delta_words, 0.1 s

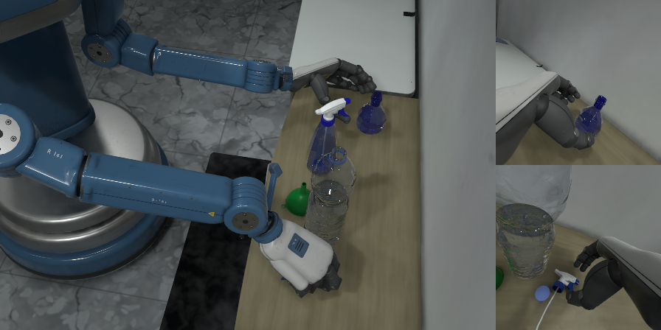R 124 1088 561, 2 99 15, 89 5 -46, 63, tips 21 25 177, 33 109 178, 9 109 178, -14 57 94, -30 55 85. L 300 1081 1064, 76 46 -46, -60 22 -77, 100, tips 21 -6 177, 30 -128 178, 6 -127 178, -18 -128 173, -39 -129 154. Camera 1151, 0 79 61, 100 0 0

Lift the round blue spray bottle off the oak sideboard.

R right 1 down 24 away 2 tipaway 0 close 1t500500500i500500500r500500500l500500500 L right 18 down 11 near 16 close 5t500497500i500501500m500500500r500501500l500500500
